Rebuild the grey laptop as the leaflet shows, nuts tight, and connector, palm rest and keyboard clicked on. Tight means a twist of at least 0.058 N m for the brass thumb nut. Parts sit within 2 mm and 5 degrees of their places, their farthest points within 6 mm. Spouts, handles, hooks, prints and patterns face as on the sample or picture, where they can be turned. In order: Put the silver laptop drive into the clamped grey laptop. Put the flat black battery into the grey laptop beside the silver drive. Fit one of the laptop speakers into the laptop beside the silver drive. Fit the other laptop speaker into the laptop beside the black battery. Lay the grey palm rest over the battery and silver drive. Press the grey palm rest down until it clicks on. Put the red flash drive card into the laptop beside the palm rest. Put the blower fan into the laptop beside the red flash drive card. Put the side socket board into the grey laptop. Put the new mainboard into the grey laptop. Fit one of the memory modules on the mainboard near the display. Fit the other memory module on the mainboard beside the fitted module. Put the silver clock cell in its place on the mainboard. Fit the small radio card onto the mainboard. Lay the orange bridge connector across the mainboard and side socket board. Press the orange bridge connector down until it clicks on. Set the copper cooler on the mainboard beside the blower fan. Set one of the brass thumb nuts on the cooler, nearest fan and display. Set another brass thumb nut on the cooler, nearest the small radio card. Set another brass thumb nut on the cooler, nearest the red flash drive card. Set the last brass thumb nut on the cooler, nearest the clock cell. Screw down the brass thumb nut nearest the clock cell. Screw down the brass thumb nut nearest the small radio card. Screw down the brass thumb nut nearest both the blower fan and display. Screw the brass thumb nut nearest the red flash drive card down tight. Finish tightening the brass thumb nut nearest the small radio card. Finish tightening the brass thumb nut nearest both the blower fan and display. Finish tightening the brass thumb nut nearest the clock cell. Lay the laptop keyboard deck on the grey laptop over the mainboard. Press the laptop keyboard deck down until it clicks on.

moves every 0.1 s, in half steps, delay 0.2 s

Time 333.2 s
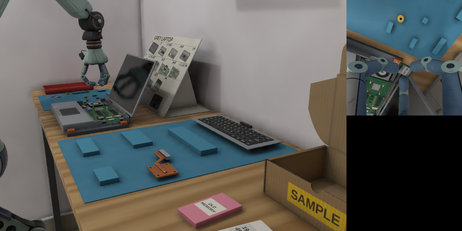C516 R426566588504600502594496533023t500481632i518509633m483509632e377450534

R541500408
R539500407t500500499
R541502408500502497500
R542506410
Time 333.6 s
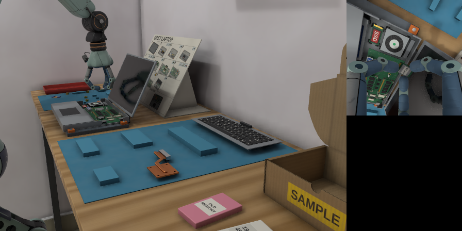C516 R435566567505600503594494533023t500481632i518509633m483509632e377447525

R541512408
R541516408500500497500
R538522414
R535524422499502499500
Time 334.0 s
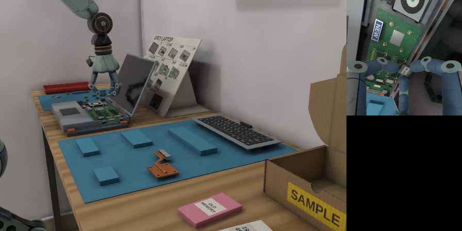C516 R444568547507600504594492533023t500480632i518509633m483509632e379447520

R528524436499502499500
R522522453
R513516472
R505510487
